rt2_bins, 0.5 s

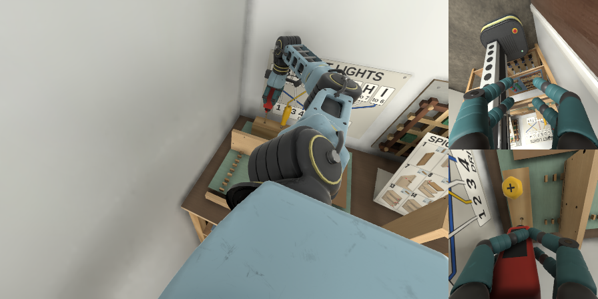R 223 -764 222, 7 -1 -100, 6 100 -1, 0, tips 19 1 121, 19 13 127, -19 21 129, -19 -30 131. L 159 341 142, -3 -59 -81, 94 -28 17, 29, tips 19 22 131, 19 -23 131, -19 -23 131, -19 23 131. Base. Head -62 50. Camera 87 -70 691, 30 -57 -77, -88 -47 0

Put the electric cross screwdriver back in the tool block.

0 128 128 96 128 128 128 255 128 128 128 128 128 128 128 128 128 128 128 128 128 128 128 128 128 128 188 128 128 128 128 128 128 128 128 128 128 128 128 128 128 128 128 128
